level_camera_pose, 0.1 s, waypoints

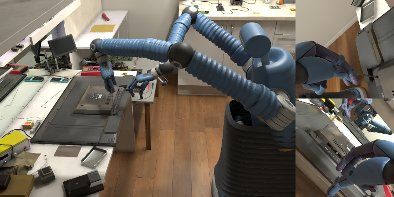R -81 865 1460, -34 94 -1, -94 -34 -3, 35, tips 15 17 144, 24 66 142, 7 66 142, -8 32 70. L -218 779 1379, 19 98 6, -30 0 95, 0, tips 16 -50 142, 24 -36 140, 6 -46 142, -9 -36 58. Camera 952, -1 52 85, 100 3 0
R480716615466594499406466497035t500500500i500500500m500500500r500500500 L446695595519598506470500595000t500500500i500500500m500500500r500500500

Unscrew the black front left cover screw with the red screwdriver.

L445695595519598507471499596000t501476492i494509495m499522487r500500501
